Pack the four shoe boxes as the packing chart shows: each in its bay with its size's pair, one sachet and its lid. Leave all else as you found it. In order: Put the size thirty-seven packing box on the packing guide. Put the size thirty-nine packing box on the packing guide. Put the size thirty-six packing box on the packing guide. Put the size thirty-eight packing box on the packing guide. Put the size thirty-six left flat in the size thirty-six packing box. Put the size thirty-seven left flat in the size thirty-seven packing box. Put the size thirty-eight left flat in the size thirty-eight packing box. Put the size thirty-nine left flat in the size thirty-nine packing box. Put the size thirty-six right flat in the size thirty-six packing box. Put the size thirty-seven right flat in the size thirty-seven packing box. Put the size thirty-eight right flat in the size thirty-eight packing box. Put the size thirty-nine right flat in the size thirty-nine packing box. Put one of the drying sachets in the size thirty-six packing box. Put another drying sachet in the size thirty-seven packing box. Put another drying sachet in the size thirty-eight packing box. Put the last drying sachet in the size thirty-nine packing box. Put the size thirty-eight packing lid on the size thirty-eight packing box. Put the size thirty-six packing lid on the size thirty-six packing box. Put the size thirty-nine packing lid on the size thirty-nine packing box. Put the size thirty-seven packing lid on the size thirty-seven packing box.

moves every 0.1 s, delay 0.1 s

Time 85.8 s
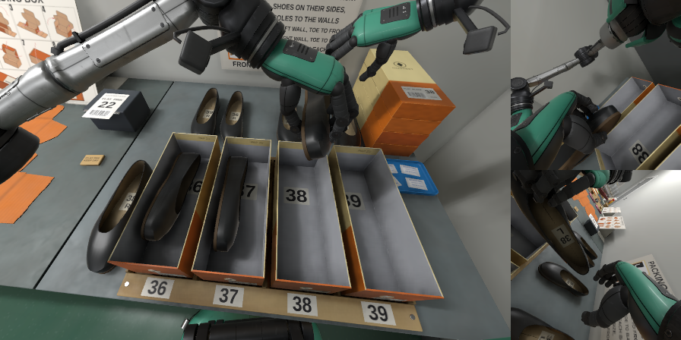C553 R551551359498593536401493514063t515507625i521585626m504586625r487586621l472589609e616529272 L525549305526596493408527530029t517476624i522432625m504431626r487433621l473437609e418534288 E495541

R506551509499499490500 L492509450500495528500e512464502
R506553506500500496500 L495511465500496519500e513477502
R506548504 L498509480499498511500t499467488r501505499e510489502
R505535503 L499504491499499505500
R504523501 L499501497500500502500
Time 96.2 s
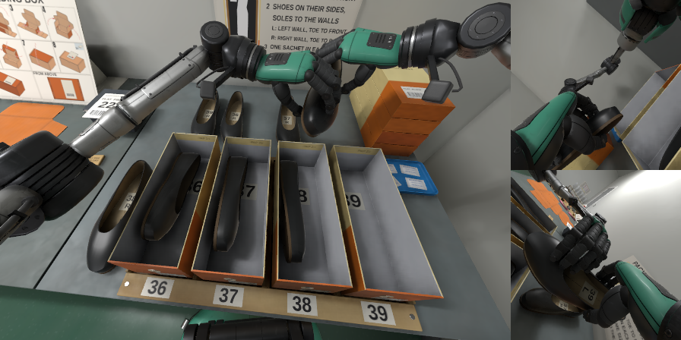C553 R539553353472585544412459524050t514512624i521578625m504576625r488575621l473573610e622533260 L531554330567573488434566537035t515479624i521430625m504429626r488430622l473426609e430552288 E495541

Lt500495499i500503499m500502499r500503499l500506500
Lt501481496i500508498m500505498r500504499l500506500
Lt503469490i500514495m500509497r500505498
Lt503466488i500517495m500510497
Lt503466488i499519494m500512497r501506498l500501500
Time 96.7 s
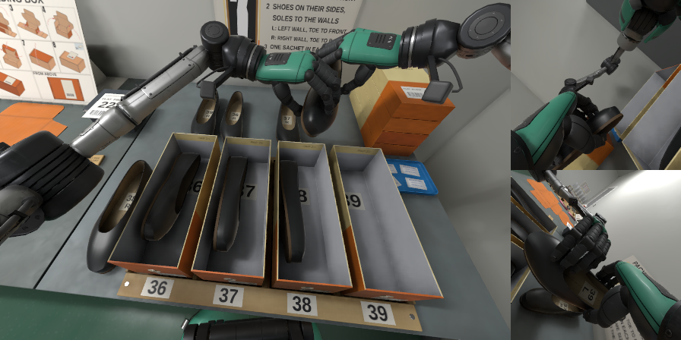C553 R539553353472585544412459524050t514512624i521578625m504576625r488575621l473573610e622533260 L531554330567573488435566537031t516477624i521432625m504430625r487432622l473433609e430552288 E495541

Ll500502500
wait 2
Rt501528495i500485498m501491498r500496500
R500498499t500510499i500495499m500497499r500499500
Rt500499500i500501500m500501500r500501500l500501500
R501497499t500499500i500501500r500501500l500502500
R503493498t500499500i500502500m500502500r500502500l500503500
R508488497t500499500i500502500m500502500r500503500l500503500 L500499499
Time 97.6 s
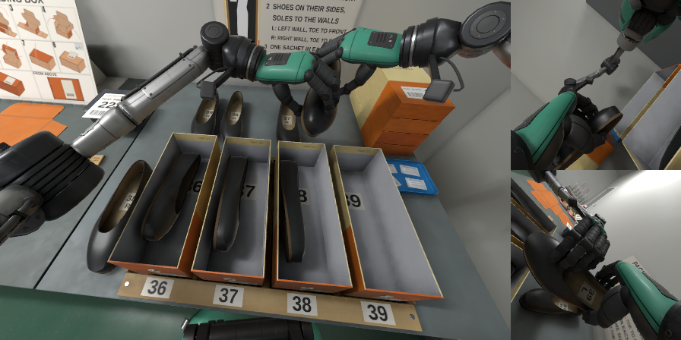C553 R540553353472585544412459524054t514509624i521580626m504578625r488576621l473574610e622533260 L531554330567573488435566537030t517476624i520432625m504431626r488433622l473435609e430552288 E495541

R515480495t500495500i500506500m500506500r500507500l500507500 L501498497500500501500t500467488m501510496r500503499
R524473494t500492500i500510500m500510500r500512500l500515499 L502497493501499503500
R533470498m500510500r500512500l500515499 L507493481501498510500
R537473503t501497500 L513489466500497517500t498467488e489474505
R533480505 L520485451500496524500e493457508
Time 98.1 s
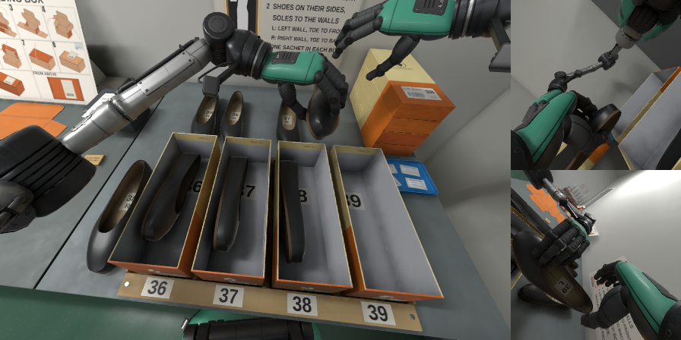C553 R552540352472585544412459524072t514502625i521590626m504588625r488589621l473591609e625530256 L533553324559580490427558536029t518476624i520432625m504432626r488434621l473435609e428550288 E495541

R525488505t501501500l500501500 L524485441500495530500e504443510
R514494503t500501500 L527489436501494532500e520436509
L528496436501494532500e535437505
L527503440500494531500e548445500
L524509448500495528500e552457495
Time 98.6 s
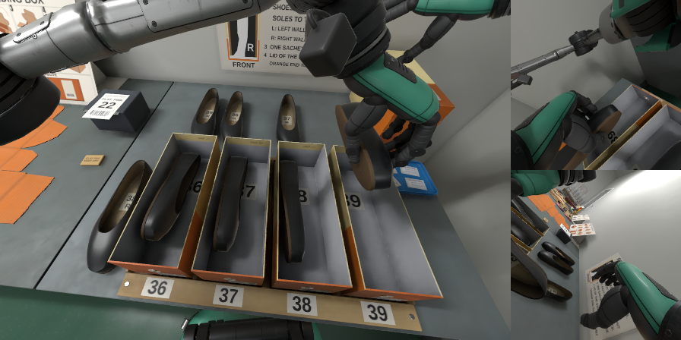C553 R561536354472585544412459524072t515503624i521590626m504590625r488591621l473592608e625529255 L545550292507599493404509528030t516476624i520432625m504431626r488433621l473435609e435521292 E495541

L518510463501496519500e540468492
L510509478501498511500t499467488m500511496e524477492
L504504490500499505500e511486495
Le503495498
L500499500
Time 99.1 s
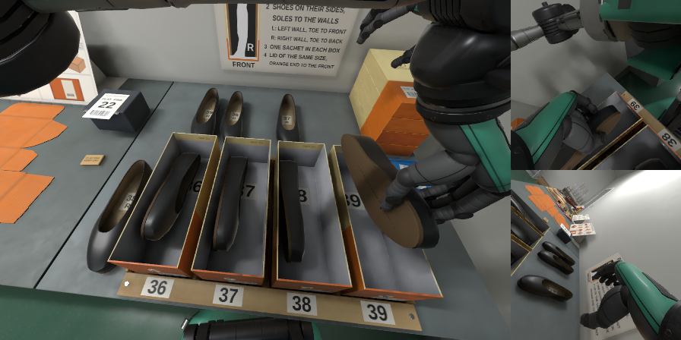C553 R561536354472585544412459525072t515503625i521590626m504590625r488591621l473592608e625529256 L551554278481598493404483523030t515476624i520432625m504431626r488432621l473435609e453505289 E495541

hold
L500500499
L501504498502501500500
L502511497504502502500
L503525496506502506500
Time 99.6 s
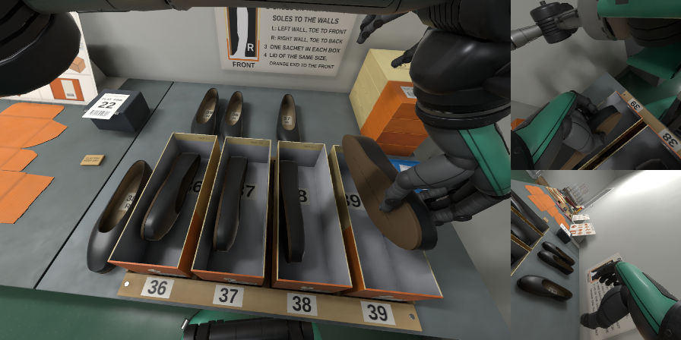C553 R561536354472585544412459525072t515503625i521590626m504590625r488591621l473592608e625529255 L551556277481598495404482524030t515476624i520432625m503431626r488432621l473435609e453505289 E495541

L503537497507501508500
L502542497506500508500e518511500
L501540498505499506500e512523504
L500535499504499503500e507530506
L499529499503499501500e503528505
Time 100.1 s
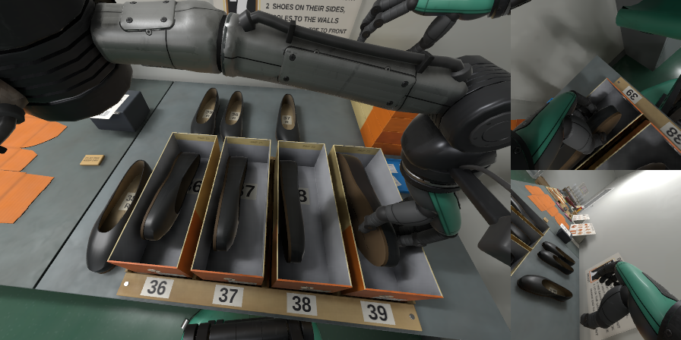C553 R561536354472585544412459525072t515503625i521590626m504590625r488591621l473592608e624529255 L552576276468595504408468522030t515476624i520432625m503431626r488432621l473435609e461511289 E495541

L499520499502499500500m501512495r500503499e500522504
L500510499e500514502
L500504499e500507501
hold
hold
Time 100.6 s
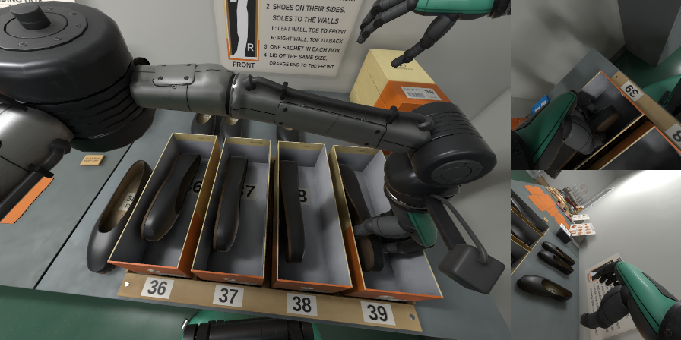C553 R561536354472585544412459525072t515503625i521590626m504590625r488591621l473592608e625529255 L552584276468595506408468520030t514476624i520432625m504431626r487432621l473435609e462521291 E495541

hold
hold
hold
R492503503500499498500 Lt500483496i500510498m500507498r500502500
R481508506500498497500 L500499500t501500500i500501500m500501500r500501500e499506501
R466514511500498495500e490502523 L500497500t500501500i500499500m500499500r500499500l500499500e502505500
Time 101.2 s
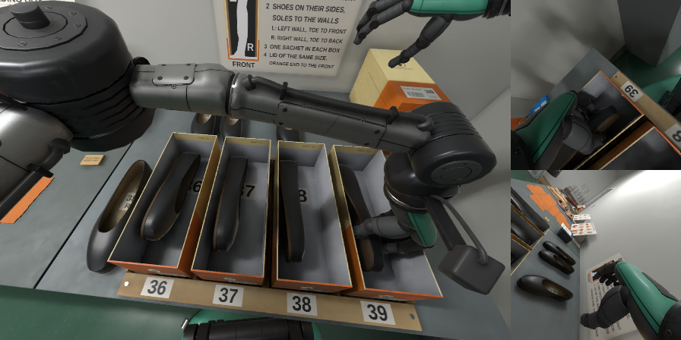C553 R558537355473586544411460524072t515503625i521590626m504590625r488591621l473592608e624530257 L552584276468595506408468520031t514476624i520432625m504430626r487431622l473435609e462521291 E495541

R455519515500497492500e485502531 L501494500t500501500i500498500m500498500r500498500l500498500e501502500
R448521517500497491500e479502538 L502489500t500501500i500498500m500497500r500497500l500497500e502496499
R444524518499497491500e473503541 L502486499t500502500i500497500m500497500r500497500l500496500
R442523518500496491500e468502542 L503480499t500507499i500491499m500493499r500492500l500488500
R442524518500496491500e464501540 L503476499t500514499i501484499m500489499r500488500l500483500
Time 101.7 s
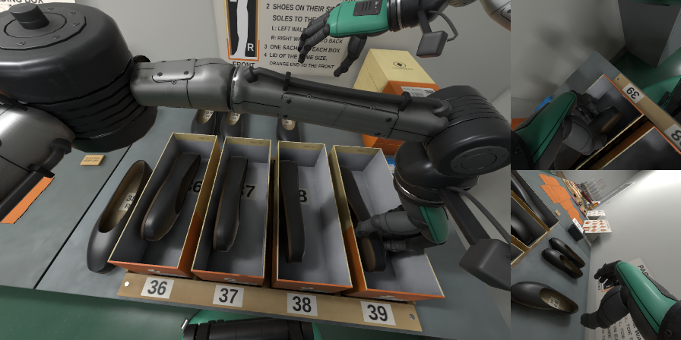C553 R533548363484590541405474519072t515503624i521590626m504590625r488591621l473592608e614531274 L553579276468595506408468520038t514480624i520428625m504427626r487428622l473431609e462521291 E495541

R442525519500496490500e459502538 L499472501t501513500i501487500m500487499r500487500l500482500
R442523519501496490500e454499536 L492469504t501508501m500492500e492480498
R442524518501497491500e450498533 L475473509i500499501e475472499
R443525518501497491500e446499529 L458478514t500499500i500501500e458477501
R447527518500497492500e446502523 L445483518e445490502
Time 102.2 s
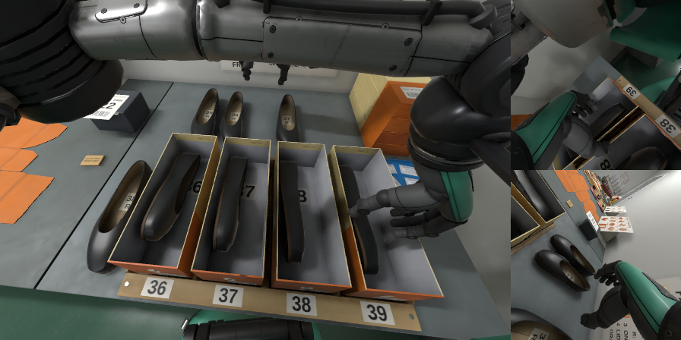C553 R502562373497592540401491512072t515503625i521590626m504590625r488591621l473592608e590531294 L546564279468595506408468520065t515493625i521413626m504414625r487414622l473411609e458512290 E495541

R454531517500497493500e448505517 L437487520e439500499
R466533514501498496500 L434488521e437508496
R476533511 L434488521
R486527508501500500500 L435489521
R492518505 L435489521
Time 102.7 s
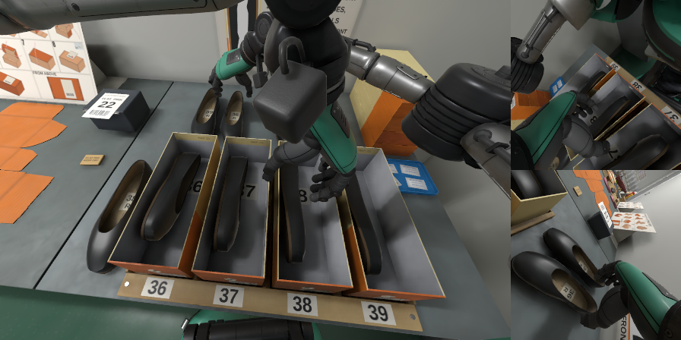C553 R483578380503592540400500508072t515503625i521590626m504590625r488591621l473592608e566534302 L512557290469595507407468520063t515492624i521415625m504414626r487414622l473412609e425511288 E495541

R496508502 L436490520
L441490519e457505475
L455492514
R501500500 L470495509
L485498505
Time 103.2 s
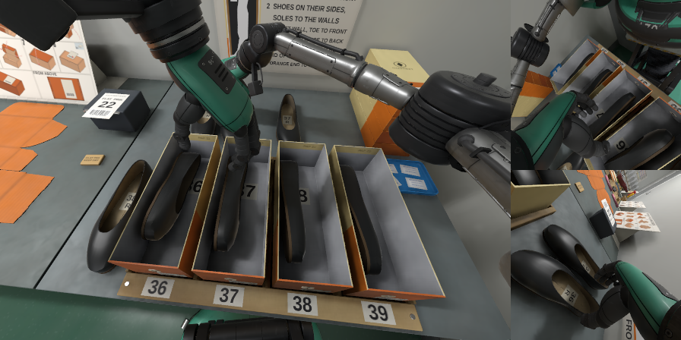C553 R482581381503591540400500508072t515503625i521590626m504590625r488591621l473592608e563537302 L483552299469595507407468520063t515492624i521415625m504414626r487414622l473412609e401515276 E495541

hold
hold
hold
R500504499t500502500i500498500m500497500r500497500l500497501
R500509499t500504500i500496500m500495500r500494500l500495501
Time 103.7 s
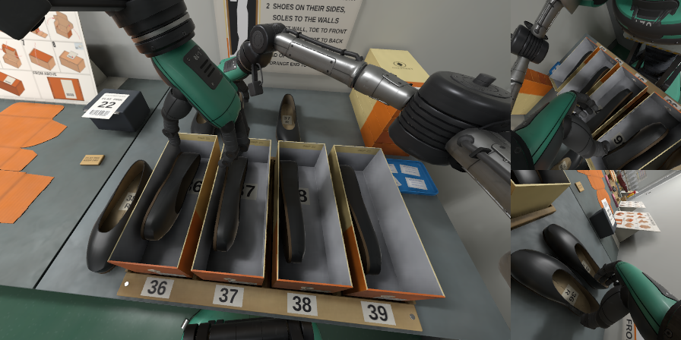C553 R482582381503591540400500508072t515503625i521590626m504590625r488591621l473592608e563537302 L481551300468595506408467520063t515492624i521415625m504414626r487414622l473412609e399516275 E495541

R501516500t500504500i500496500m500495500l500495501
R501521500t500504500i500496500m500495500r500495500l499498500
R500524499499500500500t500504500i500495500m500495500r500495500l499501499
R500522499t500504500m500495500r500495500l499503498
R500515499t500504500i500495500m500495500r500495500l499503498
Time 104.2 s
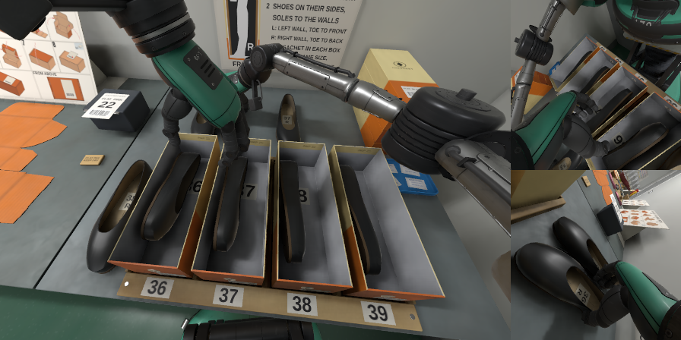C553 R482592381503592540400500508059t515509625i521584625m504582625r488582621l473583611e562541302 L481551300468595506408467520063t515492624i521415625m504414626r487414622l473412609e399516275 E495541

R500508499t500499500i500495500m500495500r500495500l499503498
R500504500t500499500i500495500m500495500r500495500l499508498
Ri500495500m500495500r500495500
R500500500i500495500m500495500r500495500
Ri500495500m500495500r500495500
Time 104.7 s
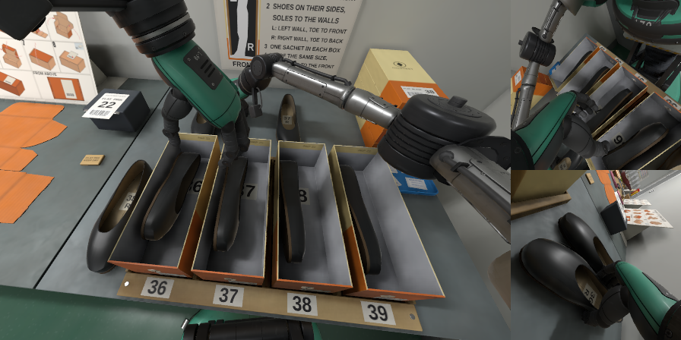C553 R482596381503592540400500508053t515508624i521577626m504574625r488575621l473589609e561544301 L481551300468595506408467520063t515492624i521415625m504414626r487414622l473412609e399516275 E495541

Ri500495500m500501500r500495500
Rt501509499i500497499m500499499
Rt501524497i500491498m500496498r500498500l500499500
Rt502536493i500484496m500491497r500496499
Rt503537492i500482496m500490497r500495499l500498501
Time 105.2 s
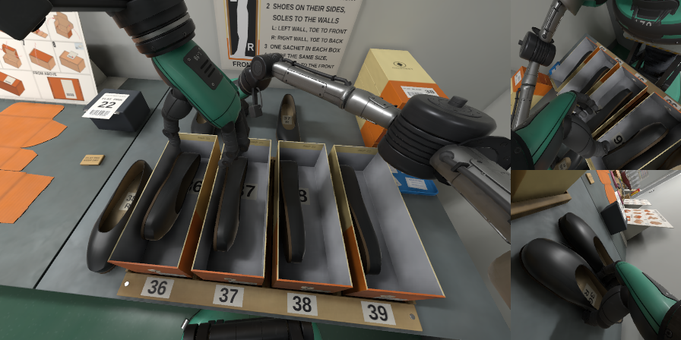C553 R482596381503592540400500508049t515510624i521575625m504573625r488572622l473589609e561544301 L481551300468595506408467520063t515492624i521415625m504414626r487414622l473412609e399516275 E495541

Rt503538491i500479495m501488497l500498501 L500500500499499500500
L503499503498495499500
R500499500r500494499l500499500 L506497506496490498500
R500496500t502537491l500501500 L511494510493482496500
R500491500e502492501 L515493513491475495500
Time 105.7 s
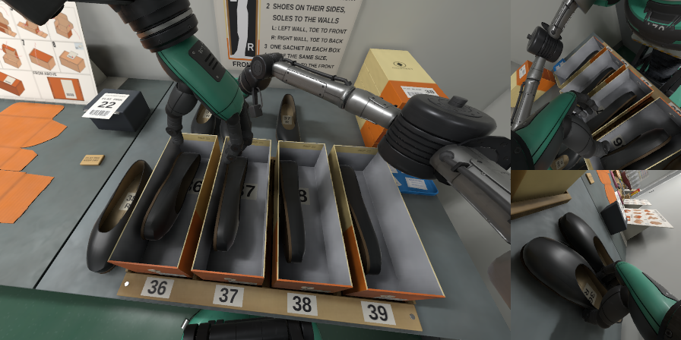C553 R482595381503592540400500508047t516511624i521575625m504572625r487571622l473586610e561544301 L483551302470595498405470511063t515492624i521415625m504414626r487414622l473412609e399516275 E495541

R502479499501500500500 L516492516490470494500e505496503
R506468498502501501500 L517492517489469493500e504496502
R517459497504501501500 L517492516489469493500e504497502
R528454495507502502500 L517492515489468493500
R539455491510503503500 L517492515489468493500
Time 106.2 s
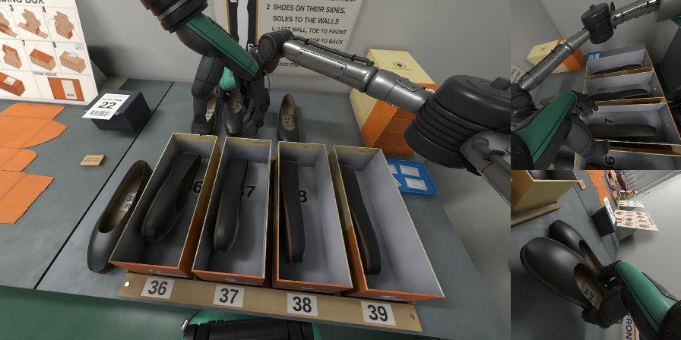C553 R487581380503590544400498509047t516511624i521575625m504572625r487571622l473588610e568537301 L492547310491594467410478463063t515492624i521415625m504414626r487414622l473412609e402515277 E495541

R546457487511503504500 L517492515489468493500
R548459482512503504500 L516493515489468494500e500495499
R548462476513503504500t500537491r501494498 L515493515489468494500e500492498
R548465471513503504500 L515493514489468493500e500493498
R548464468513503504500 L515493513489468493500e500493498
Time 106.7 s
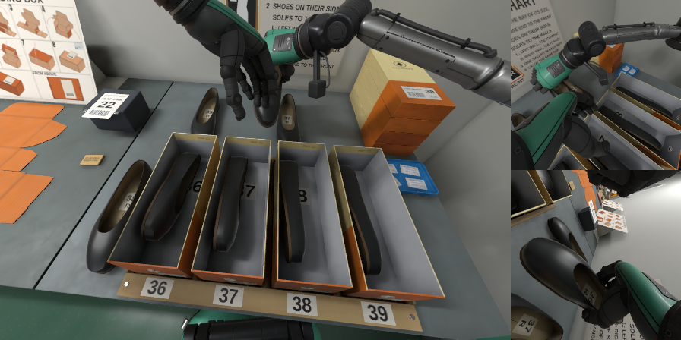C553 R511558372499577564402488513047t516511624i521574625m504572625r488571621l473588610e598532290 L502542318528584453443475422063t515492624i521415625m504414626r487414622l473412609e403513277 E495541

R548466467512504504500 L513496512489468493500e500493498
R547466469512504504500 L512498512488468493500e500490497
R545467470512503503500 L511497512488468493500
R542470472511503503500 L511497512489468493500
R532478479508502502500 L512498511489468494500
